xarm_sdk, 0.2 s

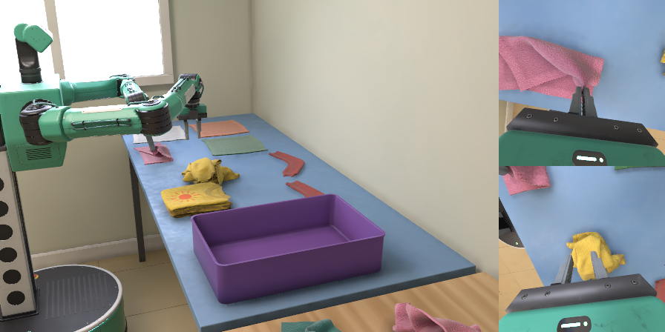R 614 -125 154, 0 0 -100, 100 -1 0, 35. L 480 72 65, 22 0 -97, 6 -100 1, 3. Base. Camera 187 -2062 740, 30 89 -34, 94 -33 -2
right.set_servo_cartesian([614.4, -125.3, 154.1, 179.8, 0.1, 89.5])
right.set_gripper_position(271)
left.set_servo_cartesian([479.6, 72.0, 65.1, 179.3, -12.8, 3.6])
left.set_gripper_position(27)
base.move(0.0, 0.0, 0.0)

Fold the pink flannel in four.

right.set_servo_cartesian([614.6, -125.2, 154.0, 179.8, 0.1, 89.5])
left.set_servo_cartesian([469.0, 72.1, 53.2, 179.4, -15.3, 3.5])
left.set_gripper_position(0)
base.move(0.1, 0.2, 0.0)
